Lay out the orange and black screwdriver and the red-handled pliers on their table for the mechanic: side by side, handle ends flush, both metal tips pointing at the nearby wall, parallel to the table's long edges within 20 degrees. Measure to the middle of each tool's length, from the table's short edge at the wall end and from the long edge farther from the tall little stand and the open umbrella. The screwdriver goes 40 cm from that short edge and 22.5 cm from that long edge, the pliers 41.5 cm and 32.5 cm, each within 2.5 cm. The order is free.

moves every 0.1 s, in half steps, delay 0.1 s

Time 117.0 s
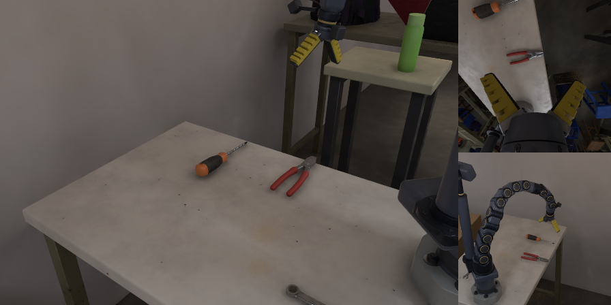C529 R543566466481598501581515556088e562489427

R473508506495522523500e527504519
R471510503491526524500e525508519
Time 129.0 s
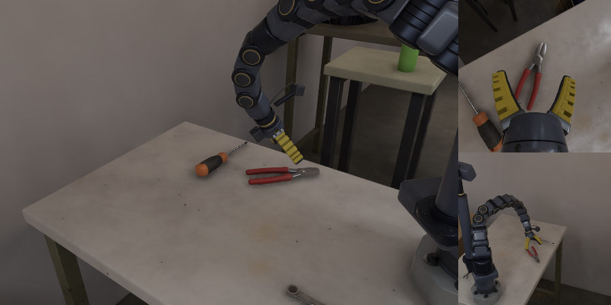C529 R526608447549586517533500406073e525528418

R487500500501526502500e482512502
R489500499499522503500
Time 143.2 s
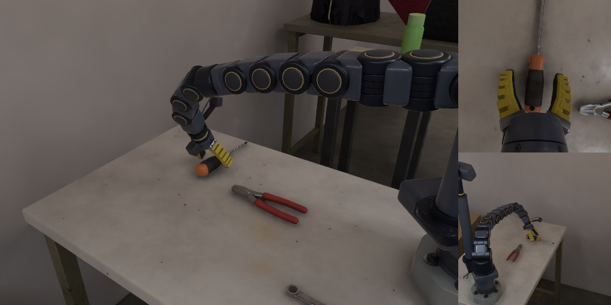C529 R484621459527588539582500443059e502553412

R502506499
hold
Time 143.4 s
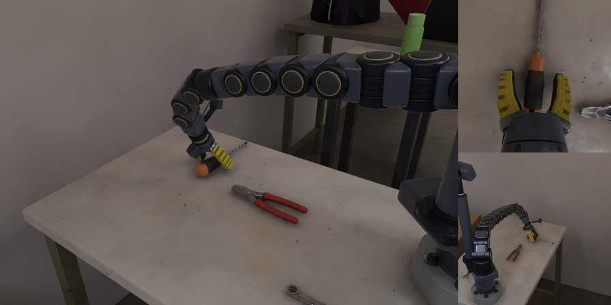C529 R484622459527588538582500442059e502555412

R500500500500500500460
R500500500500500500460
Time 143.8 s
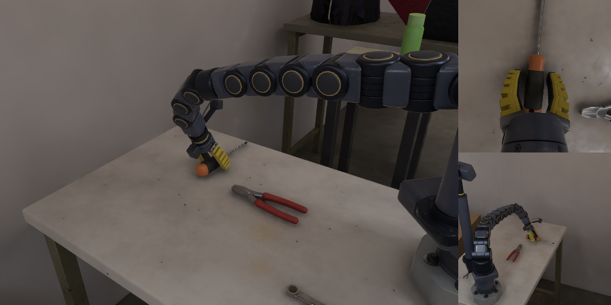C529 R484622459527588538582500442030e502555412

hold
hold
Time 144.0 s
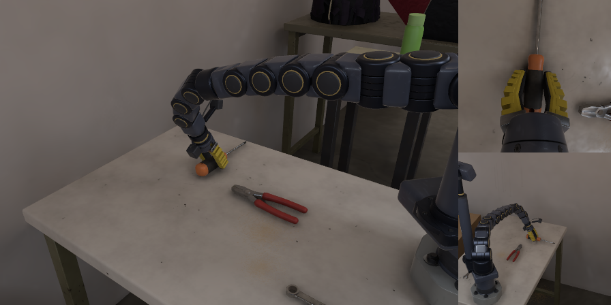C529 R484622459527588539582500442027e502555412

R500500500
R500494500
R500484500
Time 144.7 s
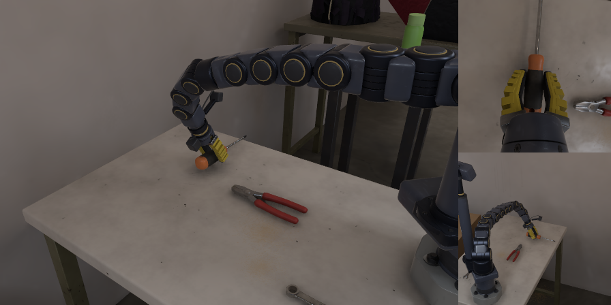C529 R484616459527588539582500442027e503549412

R498478501
R500492500
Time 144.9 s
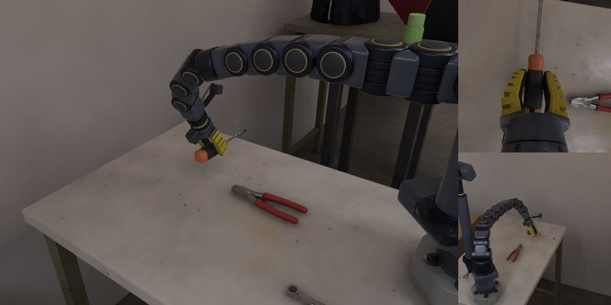C529 R484612459527588538582500442027e503545412

hold
hold
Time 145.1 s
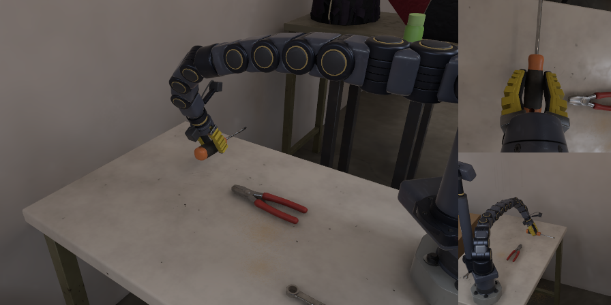C529 R484611459527588538582500442027e503544412

hold
R498500501
Re497514490
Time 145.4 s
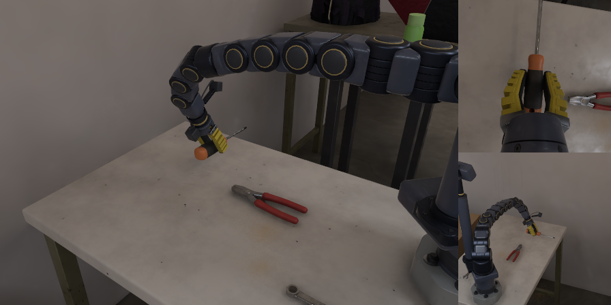C529 R484611459527588538582500442027e503544412

Re498520486
R502500499
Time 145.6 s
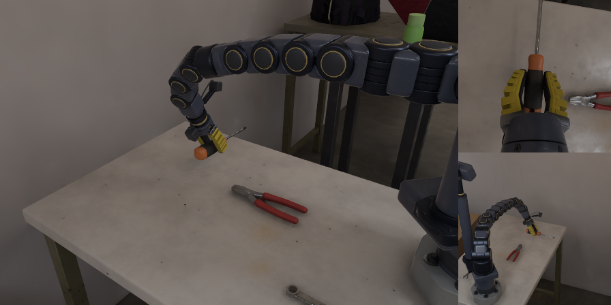C529 R484611459527588538582500442027e503545411

R506496492500494500500e504492486
R507490481500486500500
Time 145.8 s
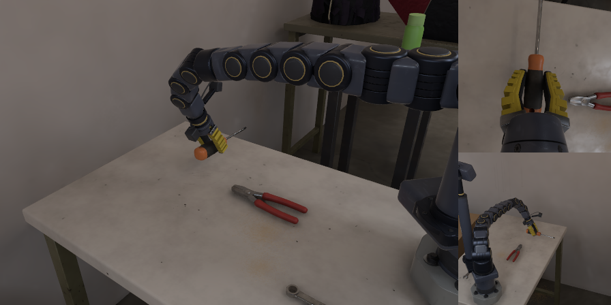C529 R484611459527588539582500442027e503547410

R511488469500478500500
R515488460499474498500
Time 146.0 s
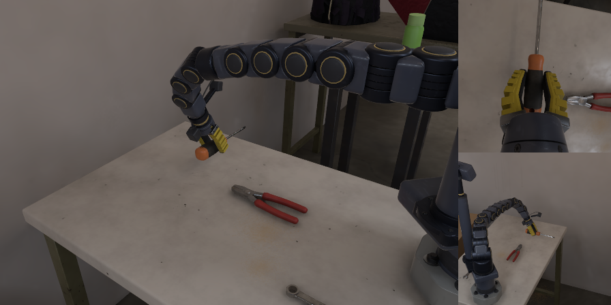C529 R485610458525588540585500447027e504544408

R513486456499470498500e527434494
R513484456500468500500e530432503
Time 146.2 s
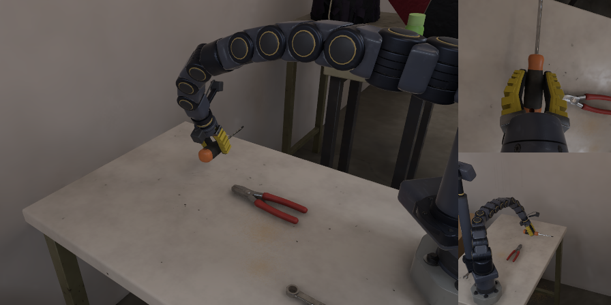C529 R487609453521588542589500455027e506538405

R516482457499466503500
R519484452498464501500
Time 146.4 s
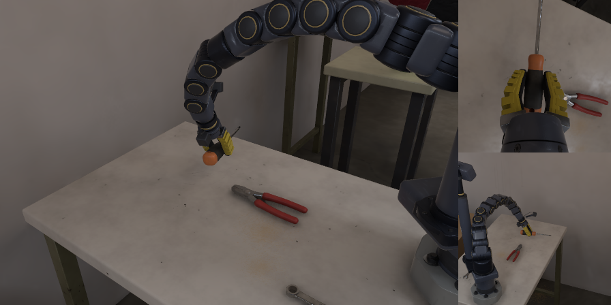C529 R488607448516588545594500466027e509530405

R520486450500462500500
R519488452500462500500
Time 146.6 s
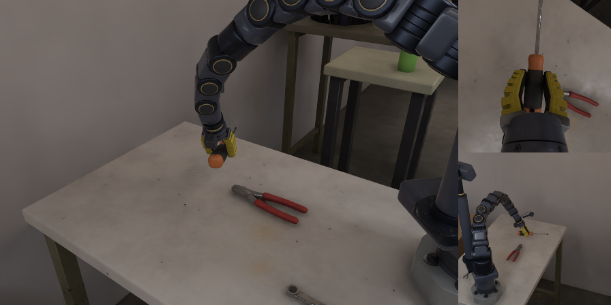C529 R490606443510588546598500479027e513525405

R519490454500464500500
R519494452500462500500
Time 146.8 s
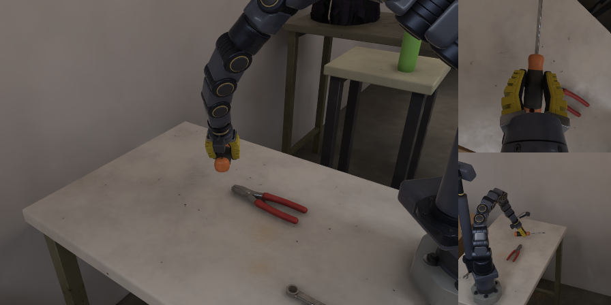C529 R492604437503588547600500494027e516520404

R519494454500462500500
R519498454500464500500
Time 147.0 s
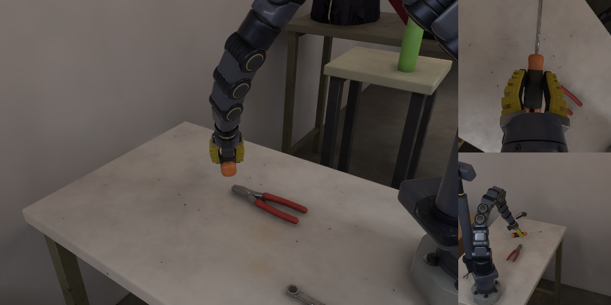C529 R494604431496588547600500509027e518517401

R519500454500464500500
R522502455502462499500e506492452
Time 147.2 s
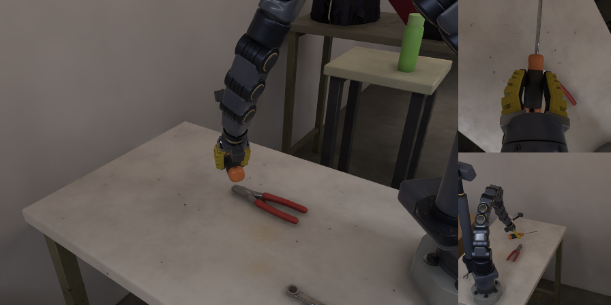C529 R496604426489588546597501523027e519515397

R522508455502462499500e517498482
R520512450498462501500e531504518
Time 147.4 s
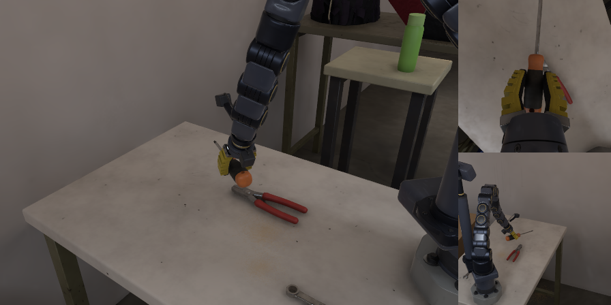C529 R498604420483588544593500536027e520514391

R515512447498462501500e541510537
R513512448500462500500e542518539
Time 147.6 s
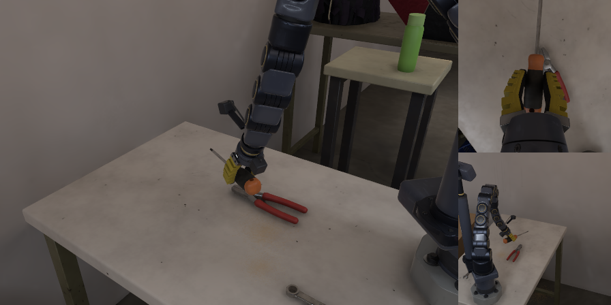C529 R501605415477588541587500549027e523514393

R515514447500460500500e531522526
R515514447501460502500e523522514
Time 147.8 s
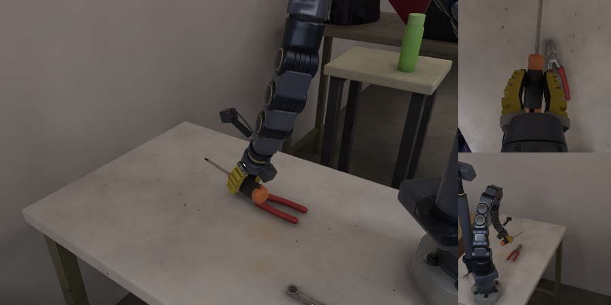C529 R503607409472588537580500560027e527516398

R516524451500464500500e514530510
R513534462500472500500e504542511
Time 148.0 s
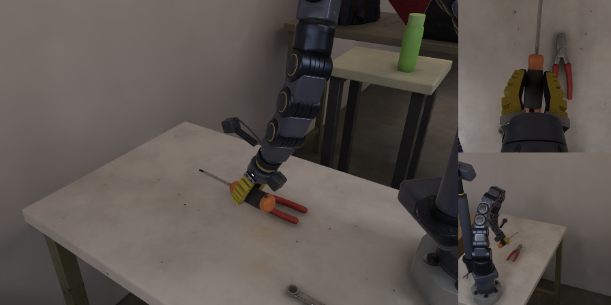C529 R505608403466588533570500572027e530518399

R509542474498482501500e496548514
R505544488e493550513
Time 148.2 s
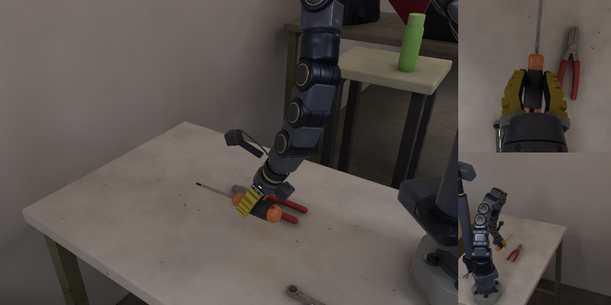C529 R506612399463588529561500579027e530522400

R503540497500498500500e493546511
R502530499e494534506
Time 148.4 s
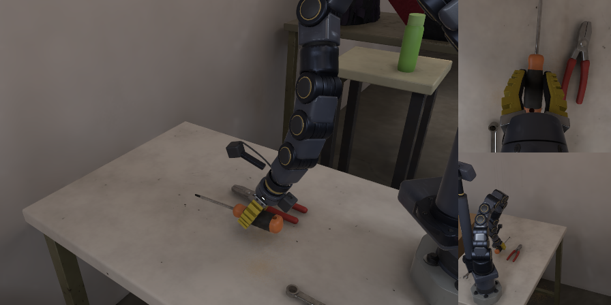C529 R507617398462588528559500581027e530528402

R500520500
R500512500
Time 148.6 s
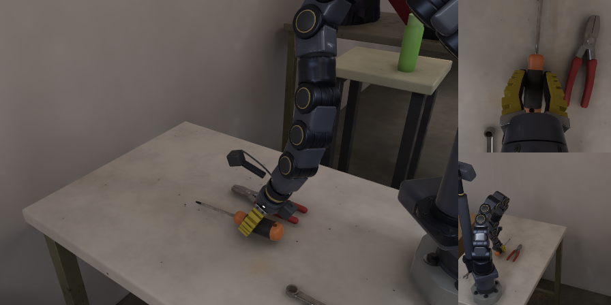C529 R507620398462588527558500581027e529531402

R500506500
hold
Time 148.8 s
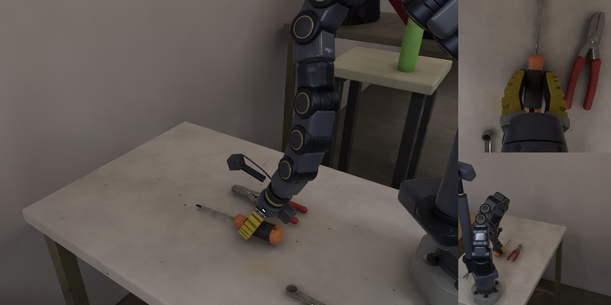C529 R507622398462588527558500581027e529533403

hold
hold
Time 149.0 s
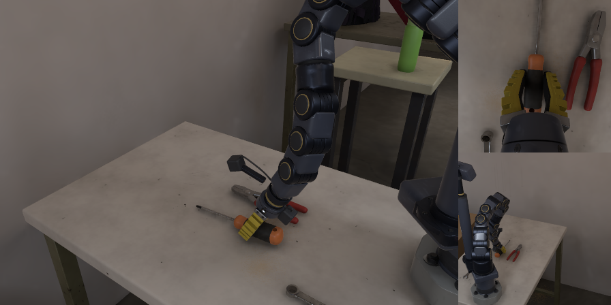C529 R507622398462588527558500581027e529534403

R498500501500500500527
hold
hold
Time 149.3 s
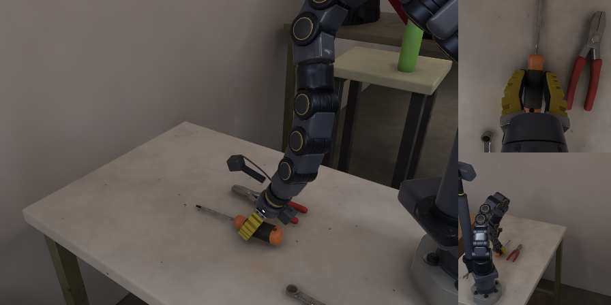C529 R507622398462588527558500581027e529533403

hold
hold
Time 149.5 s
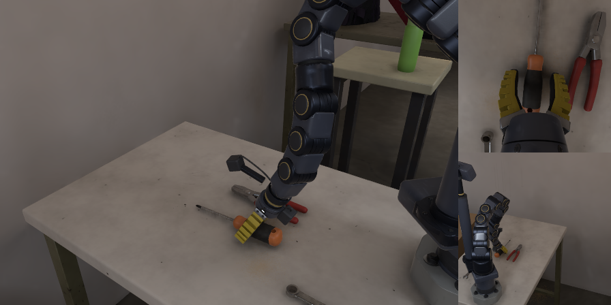C529 R507622398462588527558500581052e528533403

hold
R500496500
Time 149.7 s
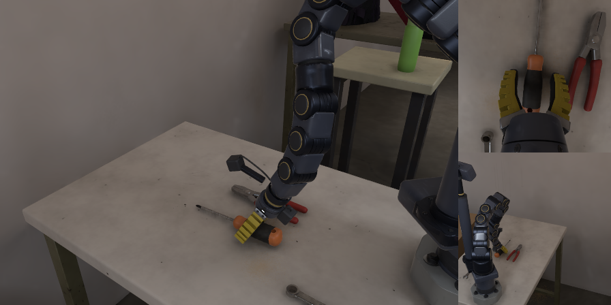C529 R507622398462588527558500581051e528533403

R500488500
R502478499
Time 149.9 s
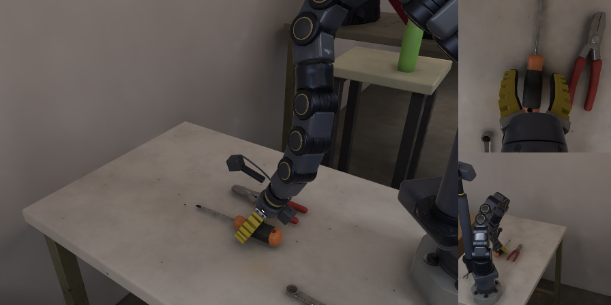C529 R507622398462588527558500581051e529533403

R502468499
R501456502500500500536
